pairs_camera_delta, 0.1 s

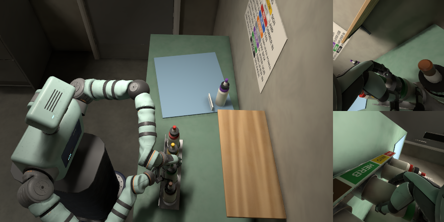R 20 295 1258, 85 35 41, 7 -83 55, 50, tips 13 8 105, 18 70 105, 3 71 105. L 23 248 1186, 0 55 83, -88 40 -27, 41, tips 13 -12 105, 20 -66 106, 5 -65 106. Base. Camera 1306, 0 -55 -83

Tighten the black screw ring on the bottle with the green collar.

R: position x=+0 y=+0 z=+0 grip=-15 thumb thumb_x=+3 thumb_y=+35 thumb_z=-9 index index_x=-1 index_y=-23 index_z=-5 middle middle_x=+0 middle_y=-14 middle_z=-3 | L: position x=+0 y=+0 z=+0 rotation rx=+0.0 ry=+3.6 rz=+5.4 grip=-2 thumb thumb_x=+0 thumb_y=+1 thumb_z=+0 index index_x=+0 index_y=+6 index_z=+0 middle middle_x=+0 middle_y=+1 middle_z=+0
